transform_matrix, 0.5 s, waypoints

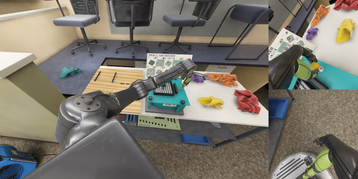R 141 -260 500, 16 70 -69, 54 -65 -53, 96, tips 15 -12 123, 21 106 124, 4 106 125, -13 107 122, -28 104 102. L 673 201 956, 1 1 -100, -100 -8 -1, 20, tips 15 -28 124, 24 -61 125, 7 -65 125, -10 -43 56, -22 -41 51. Base. Head 50 47. Camera 73 60 1423, 44 53 -73, 77 -64 0
right matrix: 0.823 0.544 0.162 0.141 0.292 -0.650 0.702 -0.260 0.487 -0.531 -0.693 0.500; gripper: 0.096; thumb: 0.015 -0.012 0.123; index: 0.021 0.106 0.124; middle: 0.004 0.106 0.125; ring: -0.013 0.107 0.122; little: -0.028 0.104 0.102
left matrix: 0.079 -0.997 0.008 0.673 -0.997 -0.079 0.008 0.201 -0.007 -0.008 -1.000 0.956; gripper: 0.020; thumb: 0.015 -0.028 0.124; index: 0.024 -0.061 0.125; middle: 0.007 -0.065 0.125; ring: -0.010 -0.043 0.056; little: -0.022 -0.041 0.051
base: 0.000 0.000 0.000
head: 0.877 0.813

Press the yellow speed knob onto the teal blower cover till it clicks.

right matrix: 0.823 0.544 0.162 0.141 0.292 -0.651 0.701 -0.260 0.487 -0.530 -0.695 0.500
left matrix: 0.080 -0.997 0.012 0.673 -0.997 -0.079 0.005 0.201 -0.004 -0.012 -1.000 0.935; gripper: 0.005; thumb: 0.016 -0.039 0.121; index: 0.023 -0.057 0.124; middle: 0.006 -0.059 0.123; little: -0.021 -0.041 0.051
